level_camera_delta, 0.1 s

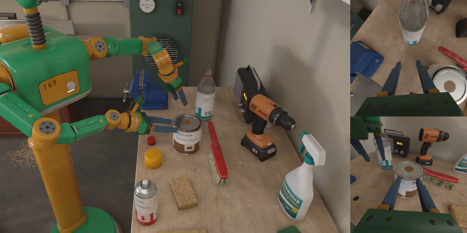R 8 665 845, 85 37 37, 39 0 -92, 42. L 42 651 996, 32 91 28, 66 0 -75, 42. Camera 1665, 2 59 80, 100 -3 0

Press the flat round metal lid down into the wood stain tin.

R507499503500500500500 L503493490500502500500
